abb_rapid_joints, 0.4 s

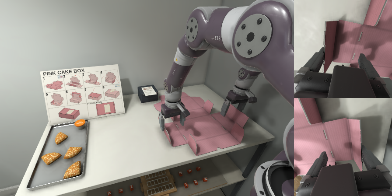R joints 1 55 31 62 8 32 -8, 524 -181 929, 0 7 -100, 1 -100 -7, 94. L joints -1 57 24 70 9 28 -6, 518 167 928, 0 -7 -100, 2 -100 7, 94. Torso joints 875. Base. Camera 33 424 1418, 82 -22 -53, -26 -96 -1
T_ROB_R: MoveAbsJ [1.0,55.3,30.7,62.5,7.7,32.0,-8.0], vmax, fine, tool0;
T_ROB_R: g_MoveTo 94.0;
T_ROB_L: MoveAbsJ [-0.7,57.4,23.8,70.2,8.6,28.5,-5.9], vmax, fine, tool0;
T_ROB_L: g_MoveTo 94.0;
Set_torso [875.2];
Set_base [0.0,0.0,0.0];

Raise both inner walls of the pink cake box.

T_ROB_R: MoveAbsJ [1.0,59.2,30.2,60.0,5.4,31.1,-6.4], vmax, fine, tool0;
T_ROB_R: g_MoveTo 35.2;
T_ROB_L: MoveAbsJ [-0.6,61.2,23.6,67.7,6.0,27.6,-3.8], vmax, fine, tool0;
T_ROB_L: g_MoveTo 35.8;
Set_base [0.1,-0.1,0.0];
